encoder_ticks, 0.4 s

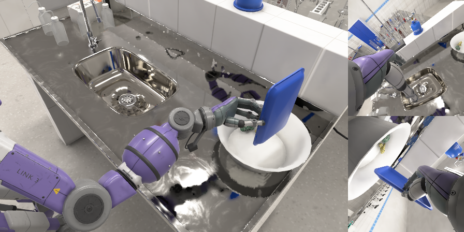R joints 43 43 -13 83 -31 -35 -20, 629 -529 1047, 42 -91 4, 91 41 -6, 0, tips 15 41 124, 20 52 126, 4 52 125, -13 52 121. L joints 142 16 -74 85 -97 104 -113, 482 -13 1349, 0 0 -100, -100 0 0, 96, tips 15 12 123, 21 -106 124, 4 -106 125, -13 -107 122. Torso joints 474. Camera 138 -692 1556, 48 49 -73, 72 -70 1
2537,2534,1900,2998,1690,1655,1816,0,15,41,124,20,52,126,4,52,125,-13,52,121,3664,2227,1204,3010,947,3227,766,96,15,12,123,21,-106,124,4,-106,125,-13,-107,122,474

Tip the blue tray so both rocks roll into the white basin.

2544,2524,1891,2995,1663,1645,1805,0,18,68,110,19,33,117,5,43,120,-12,46,119,3664,2228,1204,3011,947,3227,766,96,15,12,123,21,-106,124,4,-106,125,-13,-107,122,474
